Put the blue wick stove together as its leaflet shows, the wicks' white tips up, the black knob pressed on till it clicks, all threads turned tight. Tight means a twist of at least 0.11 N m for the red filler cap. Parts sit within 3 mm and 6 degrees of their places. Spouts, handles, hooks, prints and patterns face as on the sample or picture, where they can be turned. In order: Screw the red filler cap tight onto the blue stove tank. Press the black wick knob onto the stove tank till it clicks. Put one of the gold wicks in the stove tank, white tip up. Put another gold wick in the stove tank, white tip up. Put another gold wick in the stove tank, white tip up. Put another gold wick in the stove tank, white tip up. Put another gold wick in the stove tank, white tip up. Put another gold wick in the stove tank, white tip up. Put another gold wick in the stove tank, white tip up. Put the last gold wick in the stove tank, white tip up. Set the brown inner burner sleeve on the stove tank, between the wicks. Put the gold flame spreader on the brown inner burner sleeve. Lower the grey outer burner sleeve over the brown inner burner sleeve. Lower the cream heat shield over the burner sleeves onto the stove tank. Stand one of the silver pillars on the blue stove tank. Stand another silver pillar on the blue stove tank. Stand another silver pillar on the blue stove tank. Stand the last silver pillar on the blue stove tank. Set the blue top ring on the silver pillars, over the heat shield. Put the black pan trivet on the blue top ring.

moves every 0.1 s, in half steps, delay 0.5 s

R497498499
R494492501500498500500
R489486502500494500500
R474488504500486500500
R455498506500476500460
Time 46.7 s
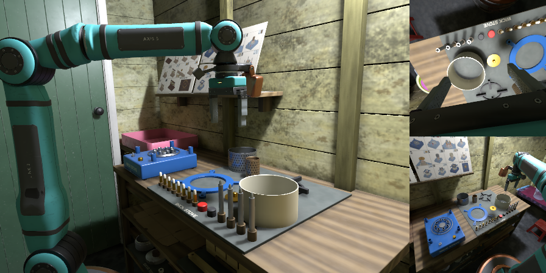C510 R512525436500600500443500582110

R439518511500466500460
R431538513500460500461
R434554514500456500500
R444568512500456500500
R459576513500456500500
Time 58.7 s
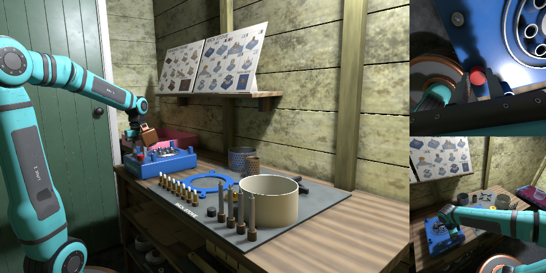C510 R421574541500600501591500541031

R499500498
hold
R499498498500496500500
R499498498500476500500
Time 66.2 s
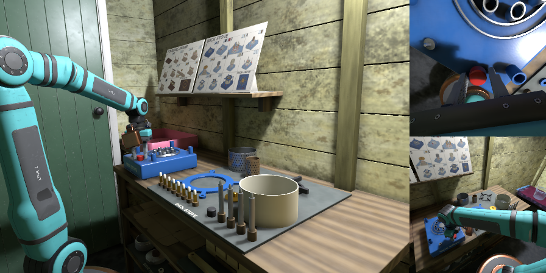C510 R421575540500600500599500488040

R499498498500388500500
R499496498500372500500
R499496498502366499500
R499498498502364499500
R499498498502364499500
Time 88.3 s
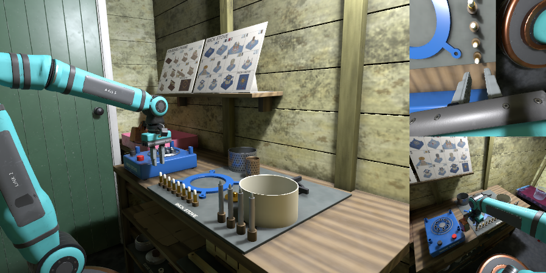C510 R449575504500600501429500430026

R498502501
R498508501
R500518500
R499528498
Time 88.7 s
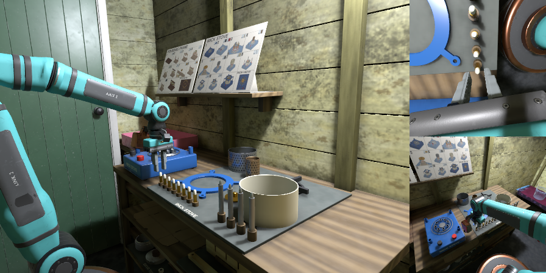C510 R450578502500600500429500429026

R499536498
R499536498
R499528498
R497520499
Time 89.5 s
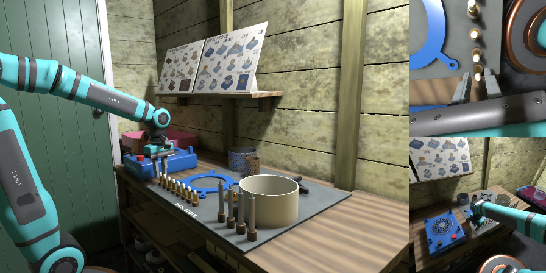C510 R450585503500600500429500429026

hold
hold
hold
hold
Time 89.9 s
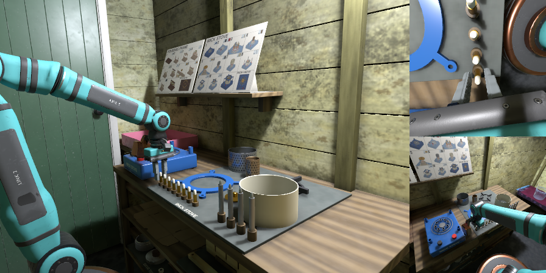C510 R450587503500600500429500429026

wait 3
R499496498
R499486498
R500470500
R499442505
R499416517
R495404543
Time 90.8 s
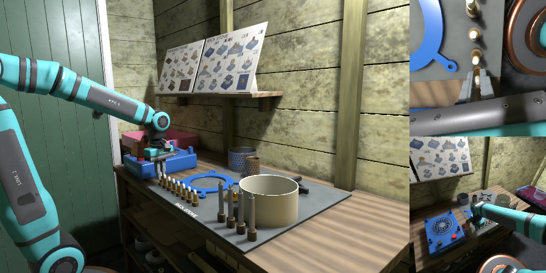C510 R450587503500600500429500429010

R492406570
R490422597
R486440613
R483456624
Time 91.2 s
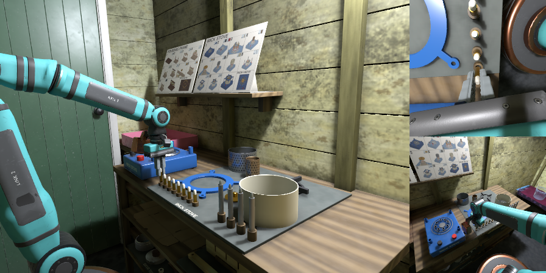C510 R450581503500600500429500429010

R482466630
R480474631
R478480632
R475486631
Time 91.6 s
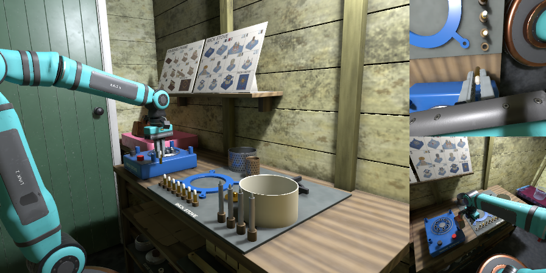C510 R449565518500600500429500429010

R472490633
R469494632
R468498631
R469504621
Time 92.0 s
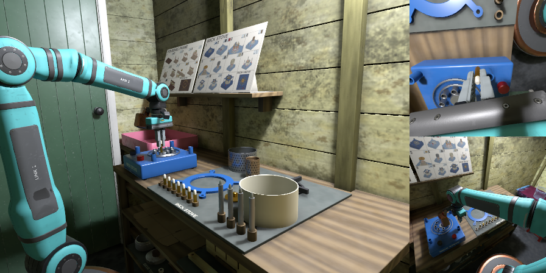C510 R446560537500600500429500429010

R471510608
R478514581
R484516551
R494510525
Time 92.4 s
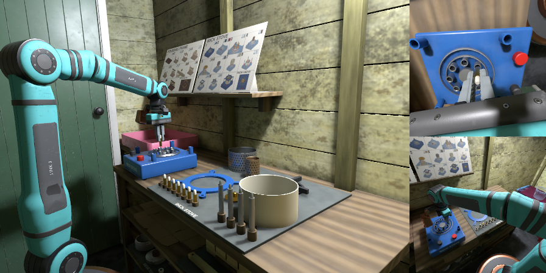C510 R442559560500600500429500429010

hold
hold
hold
R498502497
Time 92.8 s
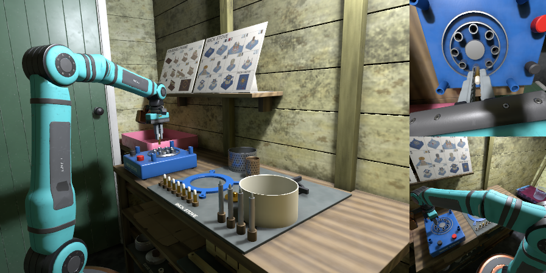C510 R437561579500600500429500429010

R498508497
R498520497
R499530498
R499538498
R501540497
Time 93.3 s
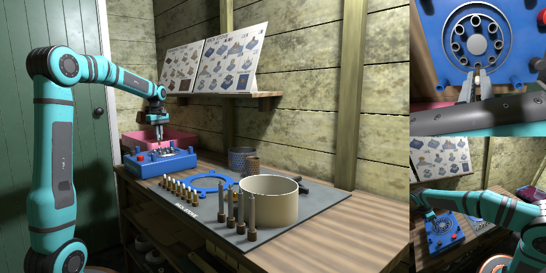C510 R437562580500600500429500429010

R501534497
R499526498
R499514498
hold
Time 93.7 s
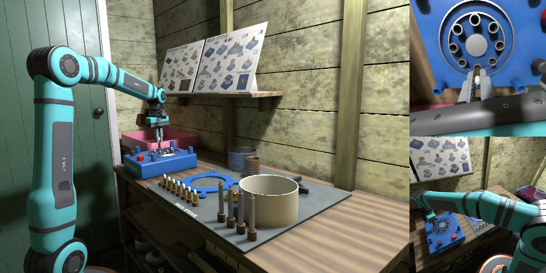C510 R437566580500600500429500429010

hold
R499504498
R499500498500500500511
hold
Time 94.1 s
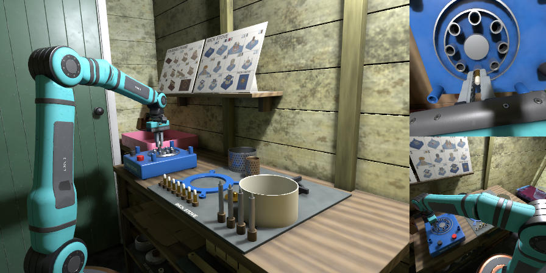C510 R437571580500600500429501429011

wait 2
R501492497
R501482497
R501468497
R499446494
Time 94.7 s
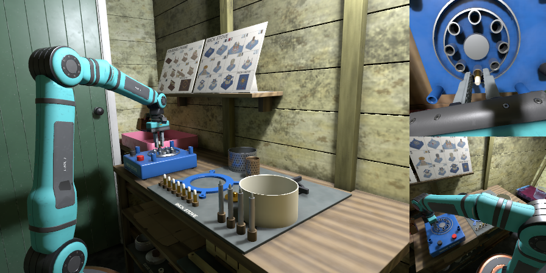C510 R437571580500600500429500429022

R499432487
R501432462
R502446433500500500504
R505468402
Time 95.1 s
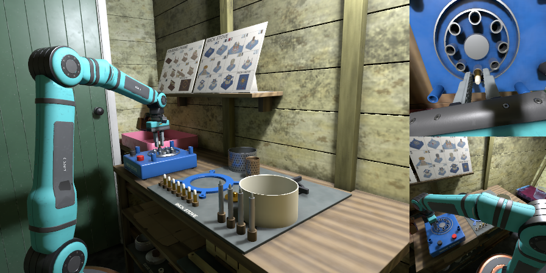C510 R437570580500600500429500429022

R508488381
R513506369
R516518367
R521526367
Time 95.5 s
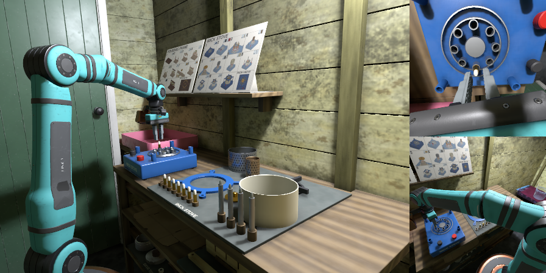C510 R437559575500600500429501429025

R527530370
R531532372
R538536375
R540538376
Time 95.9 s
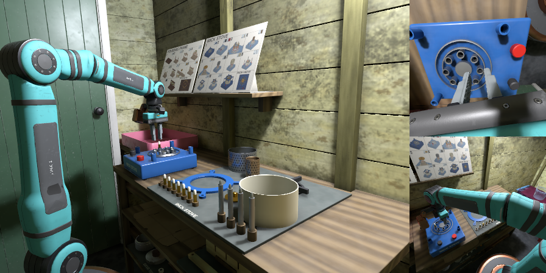C510 R439558557500600501429501429026

R541540378
R540538376
R539536377
R535534382
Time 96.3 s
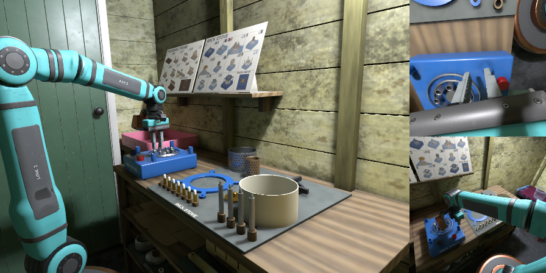C510 R443564535500600501429501429026

R527532393
R519528419
R512522446
R507514473
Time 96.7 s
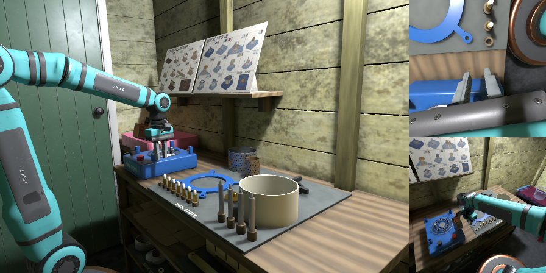C510 R451572512500600501429501429026

hold
hold
hold
hold
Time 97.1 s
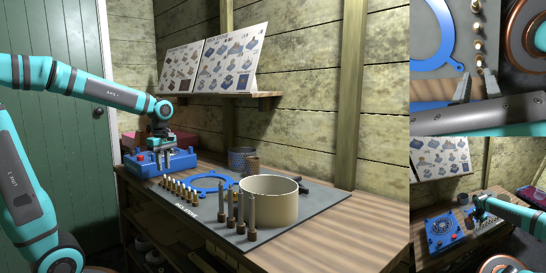C510 R454576497500600501429501429026

R500502500
R500508500
R500518500
R497528499
R497534499
R499536498
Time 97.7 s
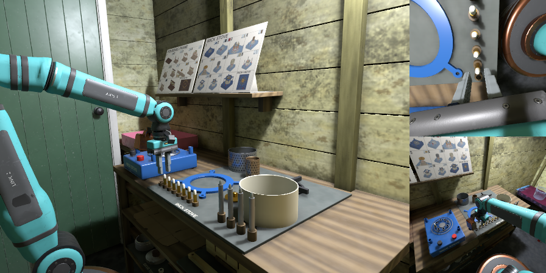C510 R455578495500600500429500429026

R499530498
R499520498
hold
hold
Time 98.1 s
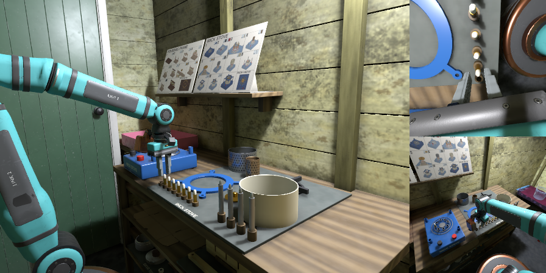C510 R455582495500600500429500429026

hold
R499498498500500500482
hold
hold
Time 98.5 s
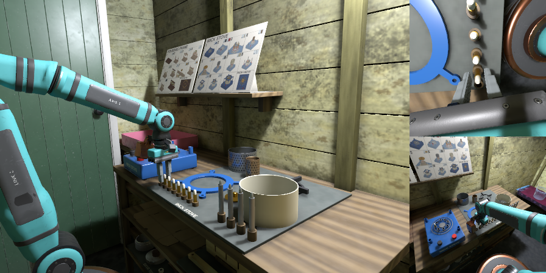C510 R455587495500600500429500429026

R498500501
hold
hold
hold
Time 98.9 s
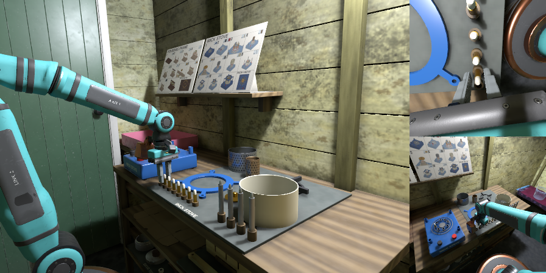C510 R455587495500600500429500429011

hold
R499492498
R499482498
R498460501500498500500
R498434508500494500500
R496416528500486500500
R492414556500480500500
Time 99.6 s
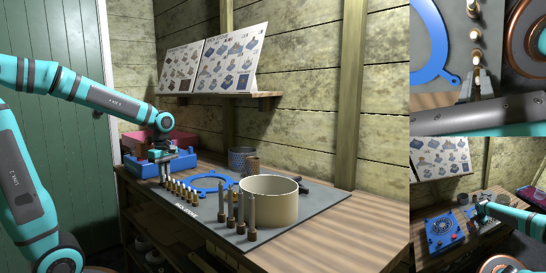C510 R455587495500600500429500429010

R489424583500474500500
R486442606500472500500
R484458619500472500500
R484470626500472500500
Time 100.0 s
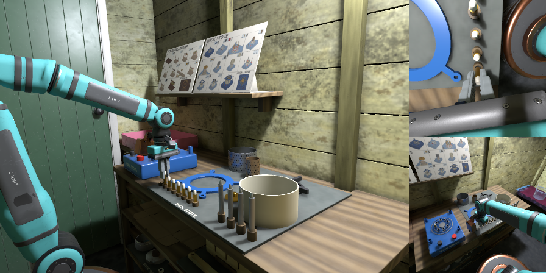C510 R455580496500600500431500428010

R483474629501472502500
R483478629501470502500
R483478629501470502500
R483480629502470499500
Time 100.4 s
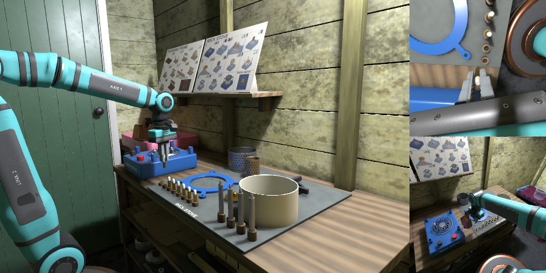C510 R454567511500600500442500418010

R483482629502472499500
R483482629502472499500
R483484629501472502500
R485486628501470502500
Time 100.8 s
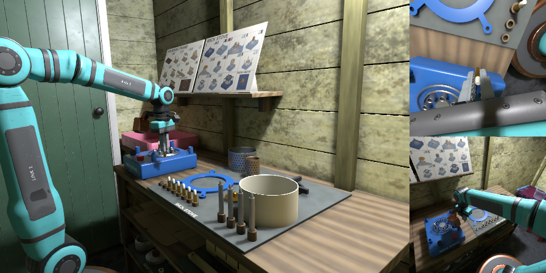C510 R451563532500600499457499410010

R485492623501472502500
R486498613502476499500
R487508592502482499500
R492516561
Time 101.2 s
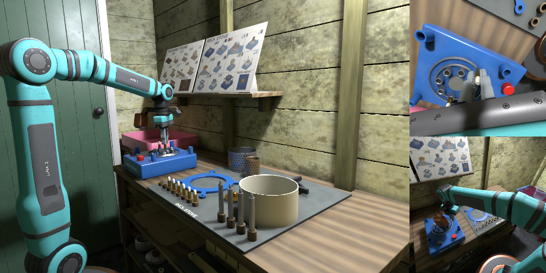C510 R449560555501600499473500404010

R497516530
R499510510
hold
hold
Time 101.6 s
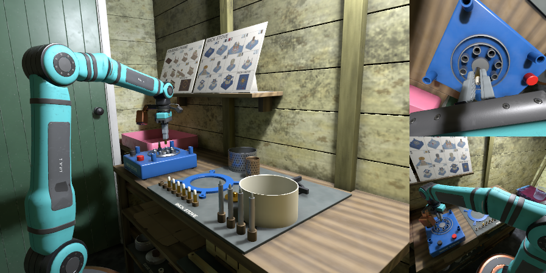C510 R447559573500600499487499401010

hold
R501502497
R501508497
R501520497
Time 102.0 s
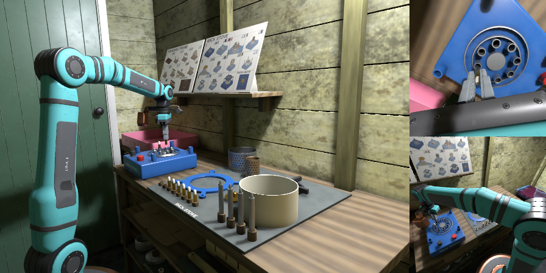C510 R446562582501600500491500400010

R501530497
R501538497
R501538497
R499532498
R499526498
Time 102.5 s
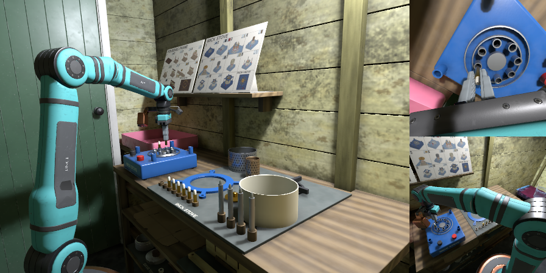C510 R446563582501600500491500400010

hold
hold
hold
R499504498
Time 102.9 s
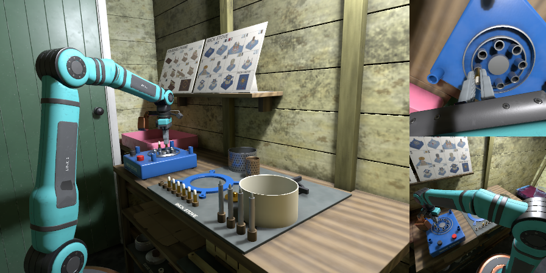C510 R446568582501600500491500400010

R499500498499500503512
hold
hold
hold
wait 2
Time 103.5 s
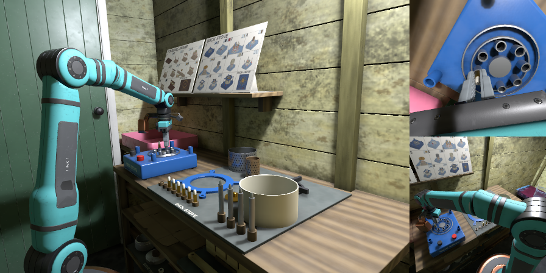C510 R446571582501600500491500400010

R501494497
R501482497
R501470497
R500450496502502499500
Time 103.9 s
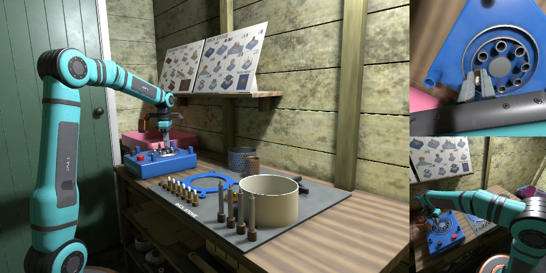C510 R446571582500600500491500400022

R501440490501504497500
R503440470499510498500
R508454444500518500503
R513474413500528500500
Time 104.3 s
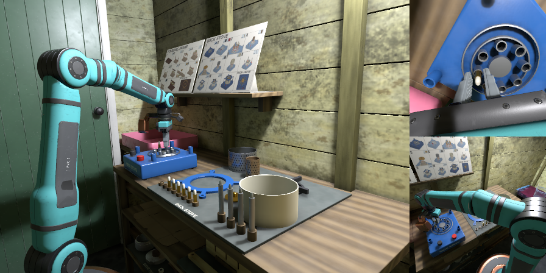C510 R446570582499600500491500400022

R518492389500536500500
R520506377500540500500
R521518371500542500500
R521524371500542500500
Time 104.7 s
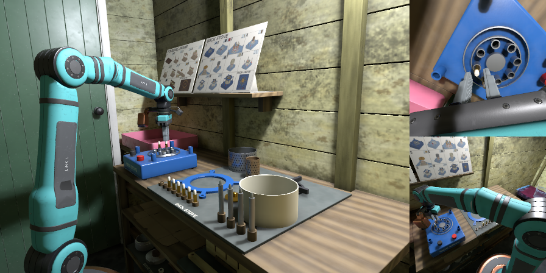C510 R446562580500600500489500401022

R518526370500542500500
R518528373500542500500
R518530373499542498500
R518530373499542498500
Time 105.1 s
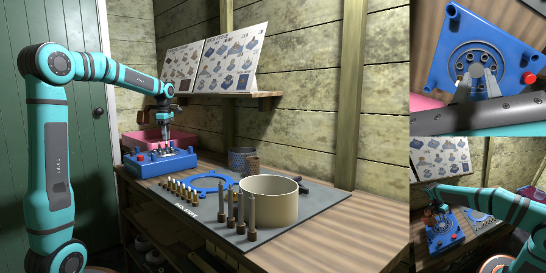C510 R449560561500600500467500405025

R519530372499542498500
R518526370500542500500
R518524370498542501500
R517522371498542501500
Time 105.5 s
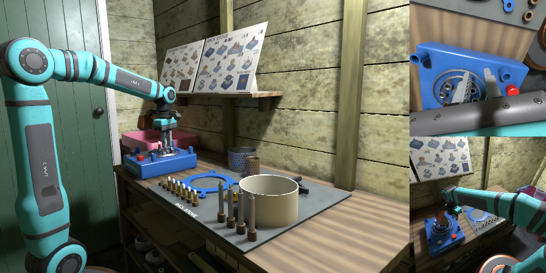C510 R452564542500600500448500415025

R518522373499540498500
R517522380499536498500
R517520395499532498500
R512520423
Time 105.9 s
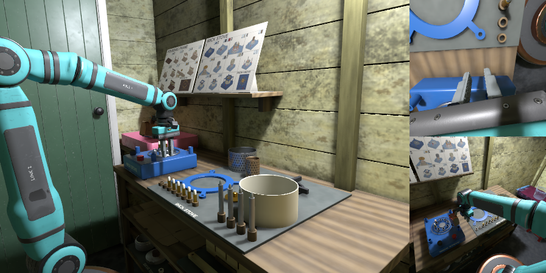C510 R456570518500600501426500433025

R507518449
R504512475
hold
hold
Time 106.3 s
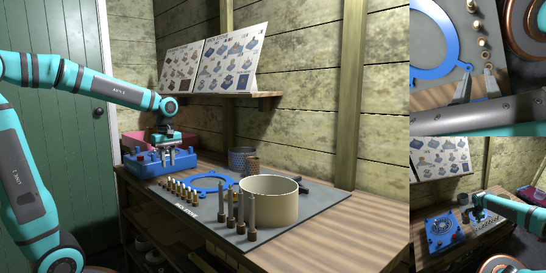C510 R458574499500600501414500450025

hold
R499502498
R499508498
R499520498
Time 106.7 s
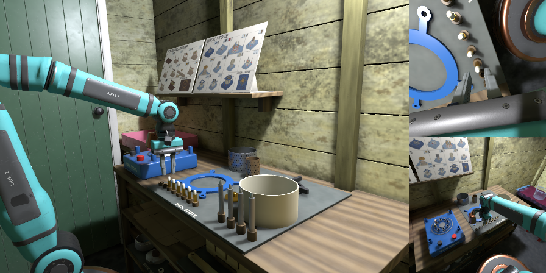C510 R460578488500600500410500457025

R498530501500502500500
R498536501
R498536501
R499528498
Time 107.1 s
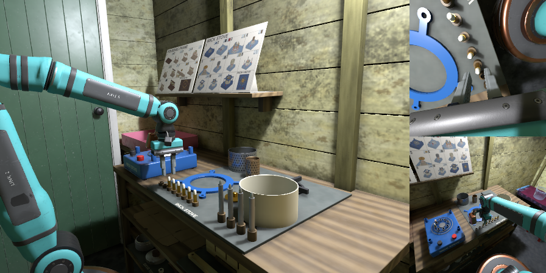C510 R460578488500600500410500457025

R499520498
hold
hold
hold
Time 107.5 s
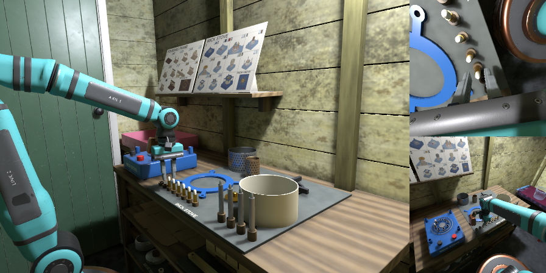C510 R460584488500600500409500458025

R497498499500500500483
hold
hold
R499498498
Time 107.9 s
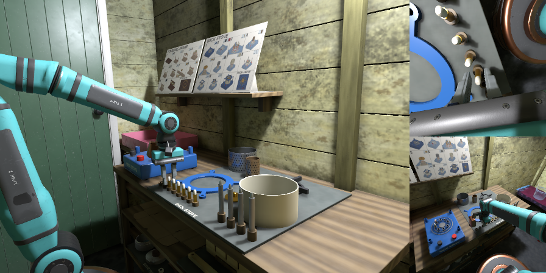C510 R460587488500600500409500458025

hold
R499498498500500500497
hold
hold
hold
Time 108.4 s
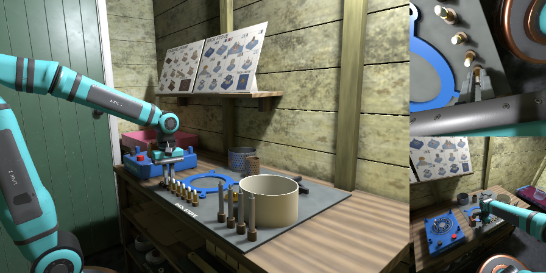C510 R460587488500600500409500458011

R499486498
R498470501
R497440507502504499500
R495416515500510500500
R485402537500518500500
R477402563500524500500
R467418589500528500500
R463436606500528500500
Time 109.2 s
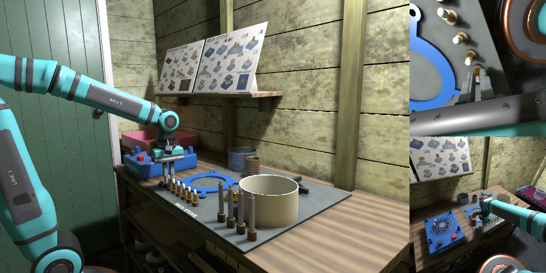C510 R460584488500600500409500458010

R458454618500528500500
R458466625500528500500
R454474627500528500500
R454478627503528501500
